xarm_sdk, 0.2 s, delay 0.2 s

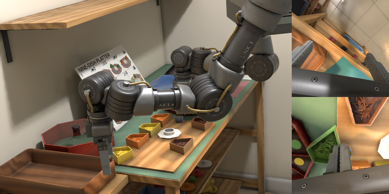R 275 -374 70, 1 0 -100, 22 98 0, 2. L 545 218 156, 0 0 -100, 0 100 0, 110. Base. Camera 412 1339 695, 1 -95 -31, -99 2 -10
right.set_servo_cartesian([274.8, -374.4, 70.5, 179.8, 0.3, 167.2])
right.set_gripper_position(16)
left.set_servo_cartesian([545.2, 217.5, 156.1, 180.0, 0.0, -180.0])
left.set_gripper_position(850)
base.move(0.0, 0.0, 0.0)

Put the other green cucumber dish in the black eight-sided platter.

right.set_servo_cartesian([246.4, -446.6, 68.2, 179.9, 0.4, 170.3])
right.set_gripper_position(1)
left.set_servo_cartesian([545.3, 217.7, 156.0, 180.0, 0.0, -180.0])
